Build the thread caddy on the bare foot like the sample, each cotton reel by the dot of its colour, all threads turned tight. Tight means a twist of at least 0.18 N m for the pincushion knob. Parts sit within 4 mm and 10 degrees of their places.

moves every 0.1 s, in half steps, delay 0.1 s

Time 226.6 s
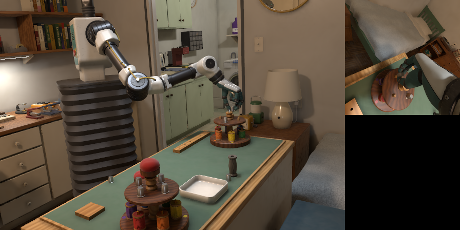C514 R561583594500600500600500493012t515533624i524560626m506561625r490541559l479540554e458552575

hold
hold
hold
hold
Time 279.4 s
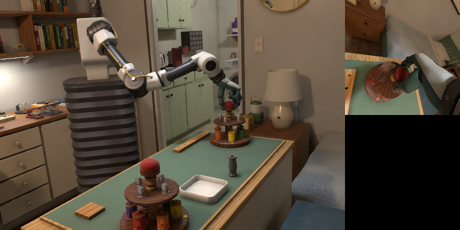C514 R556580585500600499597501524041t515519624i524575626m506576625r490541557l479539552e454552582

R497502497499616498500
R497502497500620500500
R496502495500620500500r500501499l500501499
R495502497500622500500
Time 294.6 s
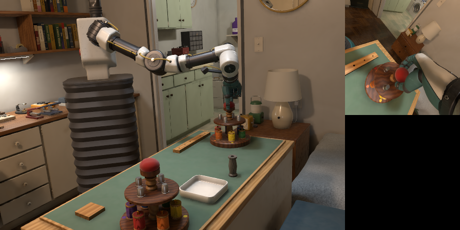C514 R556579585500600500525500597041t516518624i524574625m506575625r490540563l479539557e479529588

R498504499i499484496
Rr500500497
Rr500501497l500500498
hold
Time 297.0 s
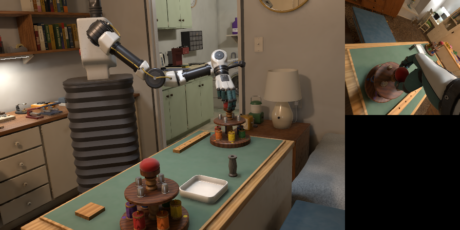C514 R556579585500600500492500400044t516517624i526576625m506577625r490543556l478542551e478545617

R493502498500572500500t500491500i499508500m500508500r500498502l500499502
R491500498501544502500t499492500i498509500m500508500r500497504l501498503
R493498498500512500500t499496500i498506500m500504500r500498507l501498505
R493500498500474500500t499500500i499500500m500499500r500500505l501499503
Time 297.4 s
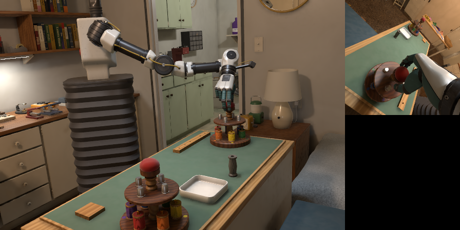C514 R556579585500600500460500408061t516509624i524585625m506585625r490541560l478540554e485534619

R495502497500446500500r500500503
R495504497500424500500r500500502l500500502
R497502497502410499500r500500502
R496502495502398499500r500500502
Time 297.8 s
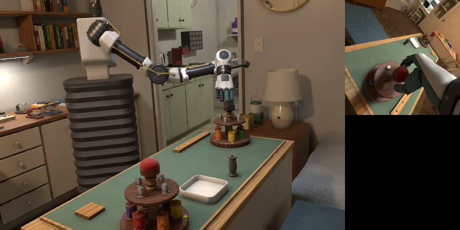C514 R556579585500600500505500400057t516510624i524583625m506583625r490541564l478539557e475548616

R496502495500390500500r500500502l500500502
R494504495500384500500
R494502495500384500500
R496502495502382499500r500499501l501500501
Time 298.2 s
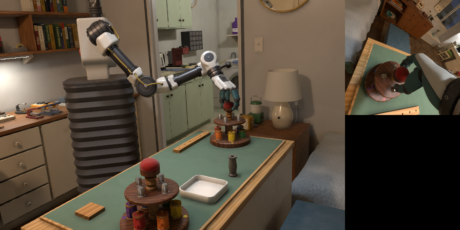C514 R556579585499600500572500430057t515510624i524583625m506583625r490541565l478539559e461559605

R498502494502384499500
R498504494502384499500
R496504495502384499500
R496502495504384499500
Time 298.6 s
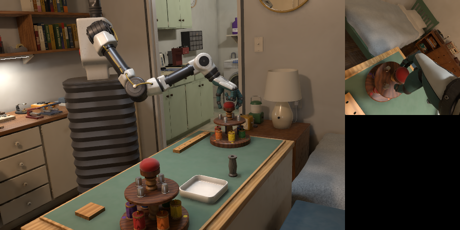C514 R556579585499600499600501501057t515510624i524583625m506583625r490540566l479539559e454555586

R498502494504388499500
R498500494504394499500
R498502494502396499500
R498500494502400499500t500505500i500495500m500495500
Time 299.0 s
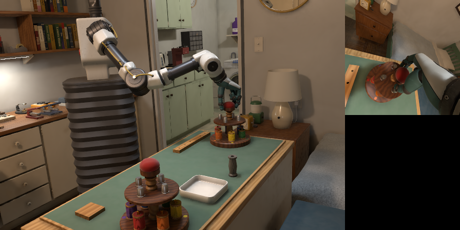C514 R556579585500600499574501567057t515510624i524583625m506583625r490540566l479539559e461545580

R499502496502412499500
R498502499500428500500i500495500m500495500
R497502497500448500500t499504500i500495500m500495500
R495502497500464500500t499504500i500495500m500495500
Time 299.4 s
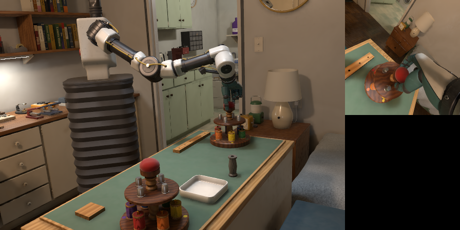C514 R556580585500600500532500595047t515515624i524577626m506577626r490540566l479539559e476533586

R494502495500482500500i500495500m500498500
Rt500502500i500499500
Rt501514498i499494499m500493498r500501498l500500499
Rt502525495i499488498m500487496r500500497l500500497
Rt503530492i499485497m499484495
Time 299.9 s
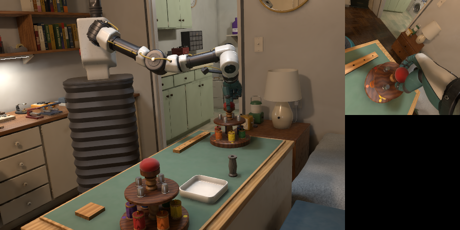C514 R556579585500600500524500597043t515518624i524576626m506576626r490540565l479539559e480529588

R497502497500516500500t503528493r500500497
R497502497500536500500t503529492i498483496m500482495r500500497l501501498
R495502497500554500500l501501498
R495504497500572500500r500500497l501501498
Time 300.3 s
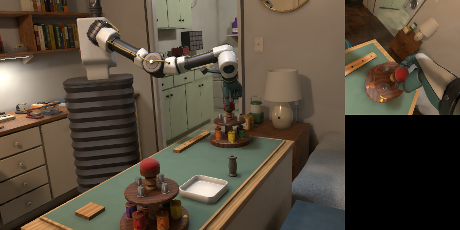C514 R556580585500600500538500592041t515519624i525575625m506575625r490540562l479540556e473536584

R495504497500588500500l500500498
R495502497499598498500
R495504497501602498500r500501497l500500498
R495504497502606499500
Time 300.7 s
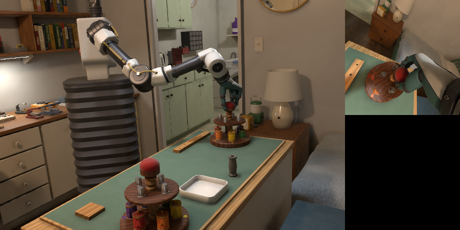C514 R556580585500600499582501557041t514519624i525575625m506576626r490540559l479540553e457548579

R496504499500610500500
R498504499500614500500r499501499l500501499
R496504499500618500500
R497504497500622500500
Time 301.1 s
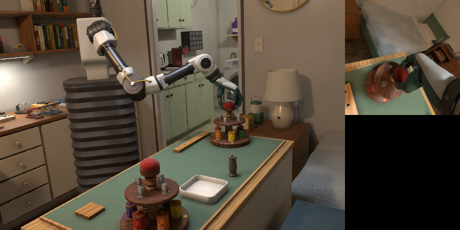C514 R556580585500600500599500487041t514519624i525575625m506576626r490541557l479541552e454557590

R497504497498624501500t504529491i497483496r500501499l500501499
R498502499498622501500
R498502499499620502500
R498502499501620502500t502520496i498489498m500489497
